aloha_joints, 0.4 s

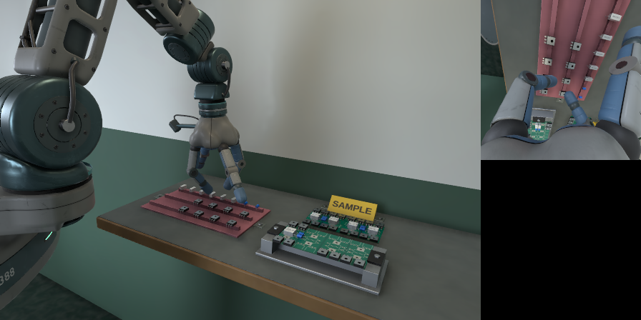R joints -10 -42 15 118 3 43 27, 453 297 83, 7 2 -100, 92 38 7, 26, tips 0 -23 157, 124 0 139, 0 23 157, -124 0 138. Torso joints 557. Base. Camera 455 -417 341, 6 96 -27, 100 -6 3
[-0.172, -0.733, 0.261, 2.063, 0.056, 0.754, 0.476, 0.16, 0.000, -0.023, 0.157, 0.124, 0.000, 0.139, 0.000, 0.023, 0.157, -0.124, 0.000, 0.138, 0.557, 0.000, 0.000, 0.000]

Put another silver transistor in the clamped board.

[-0.213, -0.823, 0.325, 2.039, 0.013, 0.711, 0.112, 0.16, 0.000, -0.023, 0.157, 0.124, 0.000, 0.138, 0.000, 0.022, 0.157, -0.124, 0.000, 0.138, 0.557, 0.000, 0.000, 0.000]
